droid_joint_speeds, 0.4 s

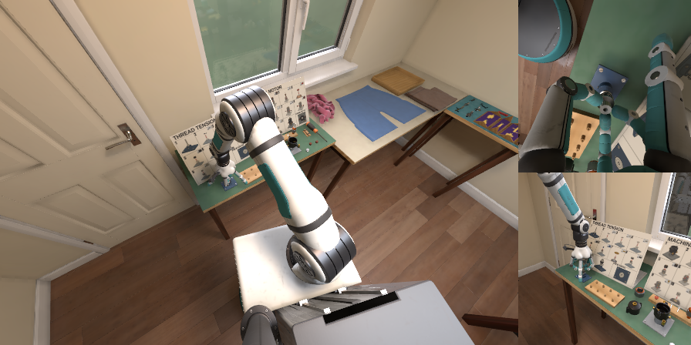R joints -23 49 100 0 31 34, 552 207 58, 0 0 -100, 98 -19 0, 20, tips 0 -18 132, 98 -32 141, 11 15 132, -9 15 132, -97 -31 141. Torso joints 772. Camera 11 171 906, 53 -14 -84, -24 -97 0

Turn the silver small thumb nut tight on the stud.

[-0.01, 0.00, 0.00, -0.03, 0.01, -1.94, 0.87, 0.000, 0.000, 0.000, 0.029, -0.008, -0.024, -0.004, -0.001, 0.002, 0.000, 0.000, 0.000, -0.036, -0.011, -0.027, 0.000]
